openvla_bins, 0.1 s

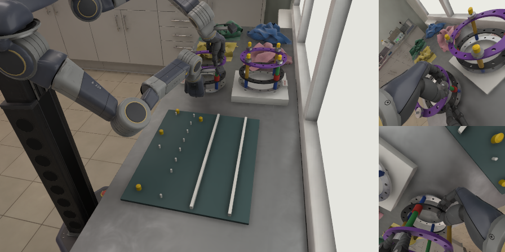R 54 -176 1176, 20 -34 92, -2 94 35, 0, tips 15 39 123, 23 54 125, 6 53 126, -10 43 56, -22 42 51. L 111 -259 1134, 4 79 62, -45 57 -69, 19, tips 16 -28 125, 24 -62 126, 6 -63 125, -10 -40 61, -21 -39 55. Base. Camera 641, -4 -79 -62

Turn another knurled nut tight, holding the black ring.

128 128 128 128 128 128 0 128 128 128 128 128 128 128 128 128 128 128 128 128 128 128 127 129 128 130 160 153 11 127 128 128 128 128 128 128 129 128 128 127 127 128 127 128 128 128 128
